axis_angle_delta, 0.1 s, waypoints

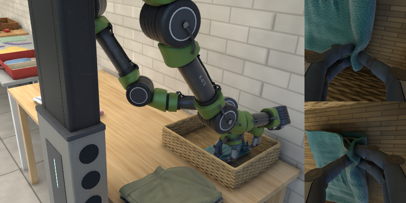R 620 -168 58, 0 26 -97, 0 -97 -26, 0, tips 0 -8 143, 12 7 145, -12 7 146. L 461 -167 57, -1 26 -97, 0 -97 -26, 3, tips 0 11 144, 12 -9 146, -12 -8 146. Base. Camera -436 -801 777, 58 71 -41, 78 -62 2

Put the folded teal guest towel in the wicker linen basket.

right position: 0.0 -1.3 -0.6; rotation: -0.84 -0.53 0.14 0.1; thumb: 0.0 2.3 -1.3; index: 0.0 -1.7 -0.8; middle: 0.0 -2.0 -1.1
left position: -0.1 -1.3 -0.6; rotation: -0.98 -0.03 -0.19 2.5; gripper: 0.0; thumb: 0.0 -2.4 -1.3; index: 0.0 2.1 -1.1; middle: 0.0 2.1 -1.1
base: 0.0 0.0 0.0
